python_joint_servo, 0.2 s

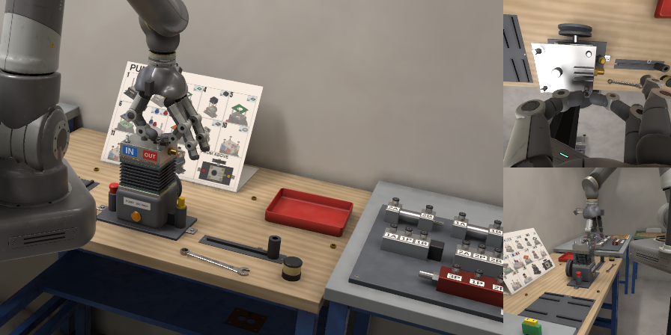R joints -51 5 -20 126 -13 58 63, 392 210 1012, 0 0 -100, 67 -75 0, 7, tips 0 -17 158, 30 100 174, 0 14 160, -30 101 173. Torso joints 747. Base. Camera -183 -1186 1596, 47 79 -39, 88 -47 9
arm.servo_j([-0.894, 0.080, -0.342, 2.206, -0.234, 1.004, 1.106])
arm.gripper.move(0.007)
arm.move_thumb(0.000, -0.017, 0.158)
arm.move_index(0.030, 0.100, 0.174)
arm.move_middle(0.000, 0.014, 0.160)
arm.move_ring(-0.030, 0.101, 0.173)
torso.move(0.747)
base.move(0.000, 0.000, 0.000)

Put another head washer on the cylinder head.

arm.servo_j([-0.890, 0.097, -0.340, 2.217, -0.216, 0.972, 1.108])
arm.gripper.move(0.000)
arm.move_thumb(0.000, -0.014, 0.156)
arm.move_index(0.030, 0.101, 0.174)
arm.move_middle(0.000, 0.009, 0.157)
